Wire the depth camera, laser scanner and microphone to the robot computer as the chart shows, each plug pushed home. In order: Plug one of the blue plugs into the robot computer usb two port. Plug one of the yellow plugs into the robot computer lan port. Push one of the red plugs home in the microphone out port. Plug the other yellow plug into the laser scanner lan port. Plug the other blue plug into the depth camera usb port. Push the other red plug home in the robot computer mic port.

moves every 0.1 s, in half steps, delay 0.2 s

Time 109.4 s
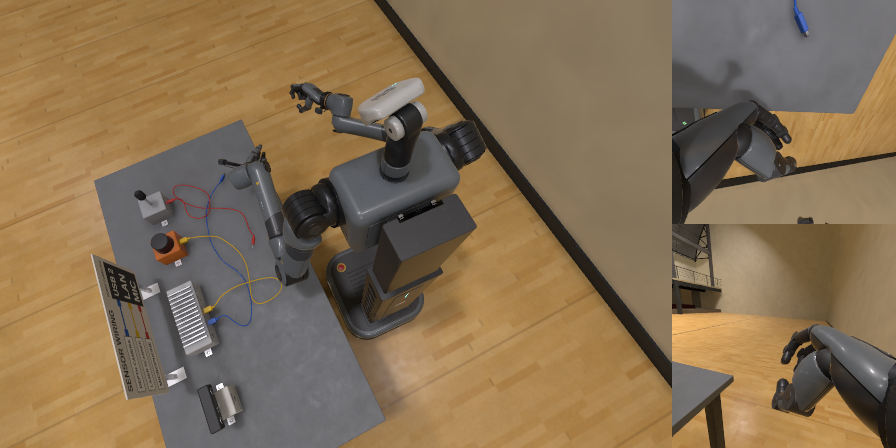C569 R450784486428569504463458583012t517526608i526565609m506544575r487540567e571762425 L416793436522514597513401511021t517472623i525435624m506434624r487460567e455771319

B471500506
B484500502
hold
hold
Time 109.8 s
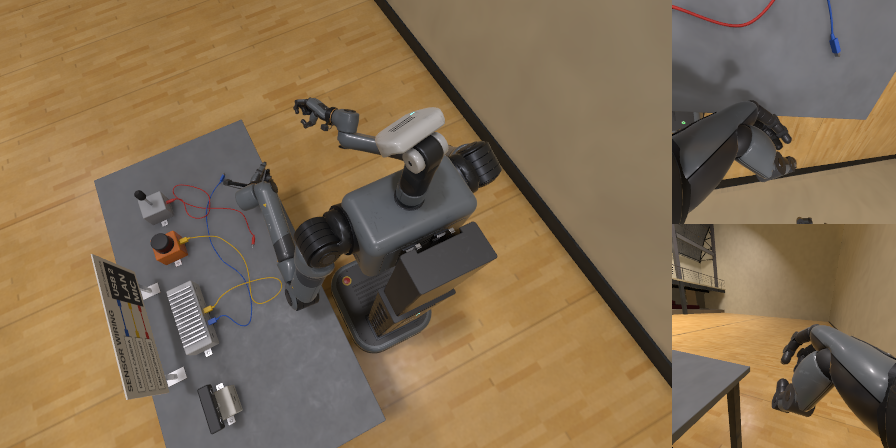C569 R454783470428569503462457582012t517526608i526565609m506544575r487540567e577762410 L421793419520513597512401511021t517472623i525435624m506434624r487460567e463772301

hold
hold
hold
hold
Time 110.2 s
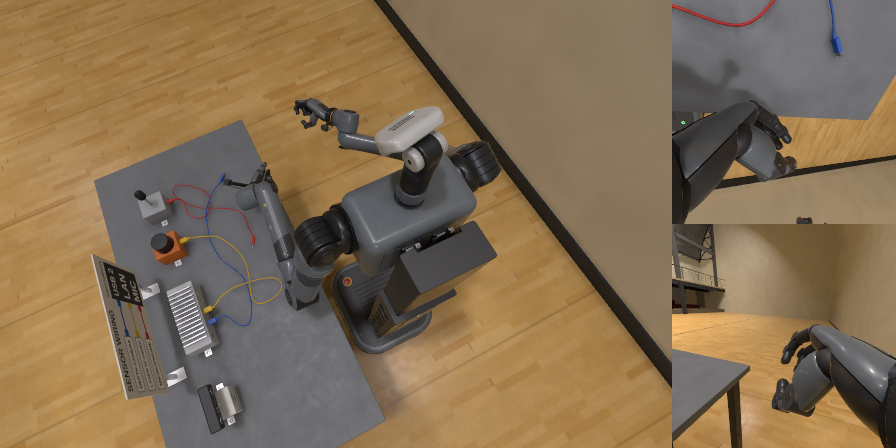C569 R454784471428570503462458582012t517526608i526565609m506544575r487540567e577762409 L421794420520514597512401512021t517472623i525435624m506434624r487460567e463772300

hold
hold
L493500501497504505500
L484500500493508511500
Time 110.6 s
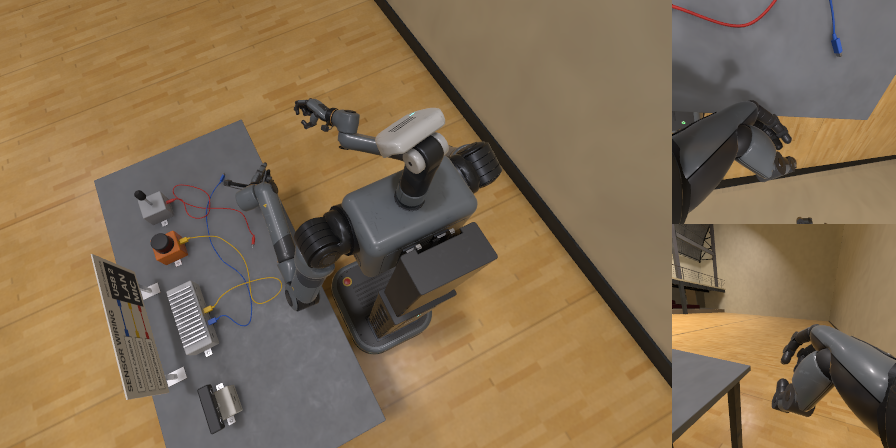C569 R454784470428570503462458582012t517526608i526565609m506544575r487540567e577762409 L421793420520514597512401511021t517472623i525435624m506434624r487460567e463772300

L472502500488514520500
L460504502481522531500
L447506505475530542500
L435506506471536550500
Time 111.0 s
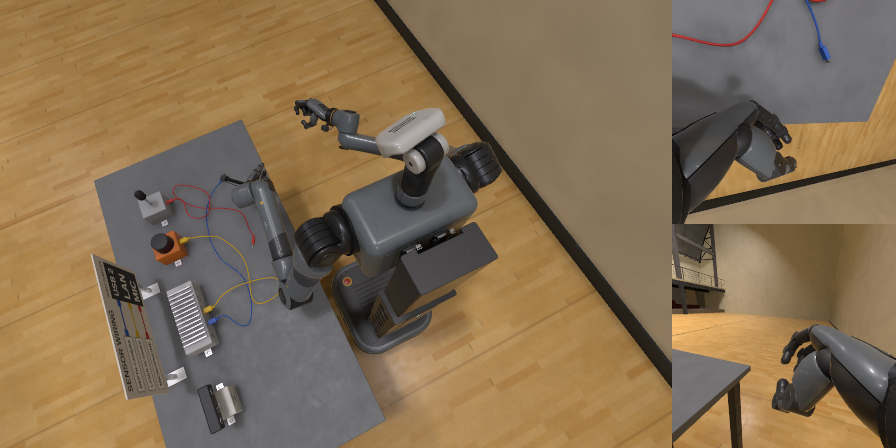C569 R454784470428570503462458582012t517526608i526565609m506544575r487540567e577762409 L417794419526523594525405516021t517472623i525435624m506434624r487460567e459770301

L430506506467540555500
L429506504466540559500
L429506504466540559500e430454529
L431508507464542558500e438454528
